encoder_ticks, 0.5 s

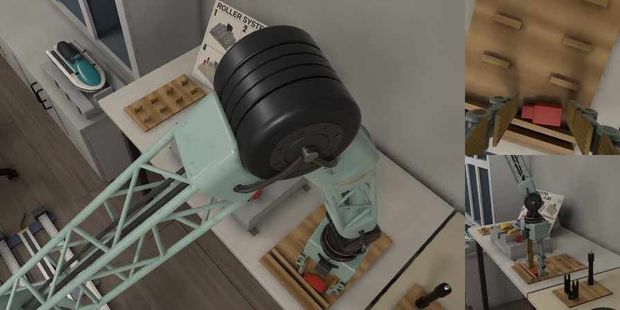R joints 23 41 118 0 21 -34, 645 -262 32, 0 0 -100, 18 -98 0, 76. Torso joints 161. Camera 230 -343 1092, 39 41 -82, 75 -66 2
2311,2513,3392,2052,2290,1664,76,161

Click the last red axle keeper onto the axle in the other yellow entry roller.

2312,2519,3394,2053,2281,1663,51,161
